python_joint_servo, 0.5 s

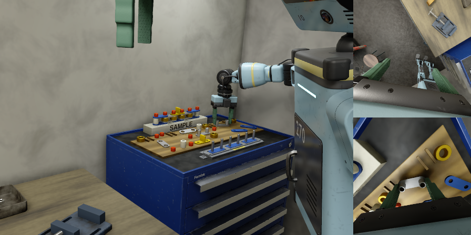R joints 90 96 -93 74 -86 79 -133, 267 -732 993, 0 0 -100, -94 -34 0, 65. L joints -19 146 41 67 135 -106 16, 440 362 1399, 0 0 -100, 0 -100 0, 110. Torso joints 514. Base. Camera 331 850 1418, 9 -96 -26, -99 -11 6
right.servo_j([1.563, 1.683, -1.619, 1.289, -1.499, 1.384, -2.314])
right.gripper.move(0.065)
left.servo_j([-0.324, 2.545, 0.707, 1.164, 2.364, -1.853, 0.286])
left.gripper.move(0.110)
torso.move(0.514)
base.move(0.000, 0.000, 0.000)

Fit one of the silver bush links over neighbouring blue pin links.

right.servo_j([1.671, 1.802, -1.530, 1.566, -1.563, 1.571, -2.222])
right.gripper.move(0.055)
left.servo_j([-0.330, 2.546, 0.706, 1.162, 2.364, -1.851, 0.284])
torso.move(0.515)
